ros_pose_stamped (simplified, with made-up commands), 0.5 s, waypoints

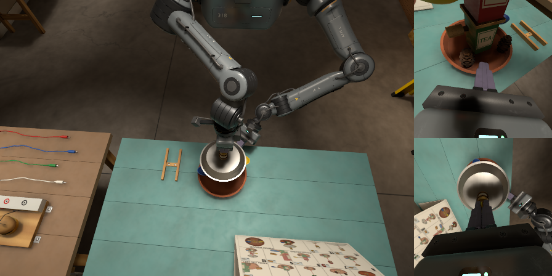R 609 -38 269, 0 0 -100, -100 -1 0, 5. L 518 10 48, 65 -52 -56, -63 -78 0, 0. Base. Camera 967 -48 995, -47 -6 -88, -8 100 -3
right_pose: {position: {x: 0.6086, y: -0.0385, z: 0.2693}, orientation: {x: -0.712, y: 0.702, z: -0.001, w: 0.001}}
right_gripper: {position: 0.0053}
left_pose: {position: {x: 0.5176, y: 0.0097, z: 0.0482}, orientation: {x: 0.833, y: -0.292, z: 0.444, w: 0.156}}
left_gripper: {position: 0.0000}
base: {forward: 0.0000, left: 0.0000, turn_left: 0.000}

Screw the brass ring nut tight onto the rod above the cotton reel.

right_pose: {position: {x: 0.6076, y: -0.0392, z: 0.2694}, orientation: {x: -0.693, y: 0.721, z: -0.001, w: 0.000}}
right_gripper: {position: 0.0392}
left_pose: {position: {x: 0.5154, y: 0.0105, z: 0.0393}, orientation: {x: 0.839, y: -0.290, z: 0.433, w: 0.155}}
base: {forward: 0.0000, left: 0.0000, turn_left: -0.001}
